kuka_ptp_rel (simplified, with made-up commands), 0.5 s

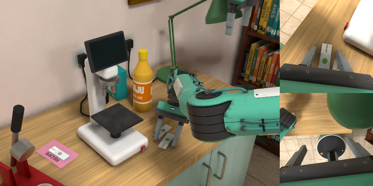R joints 108 17 -92 89 -73 94 -108, 577 -7 347, 0 0 -100, 0 -100 0, 110. L joints 72 29 -95 76 61 -107 153, 631 291 16, -14 59 -80, 97 23 0, 55. Torso joints 625. Camera 179 938 681, 56 -64 -52, -75 -66 1

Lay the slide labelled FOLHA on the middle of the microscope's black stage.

R: PTP_REL {A1 -0.02, A2 -0.05, A3 -0.01, A4 -0.12, A5 -0.01, A6 0.02, A7 -0.08}
L: PTP_REL {A1 0.17, A2 0.21, A3 0.25, A4 0.24, A5 0.09, A6 -0.09, A7 -0.07}
L: GRIP(23.4)
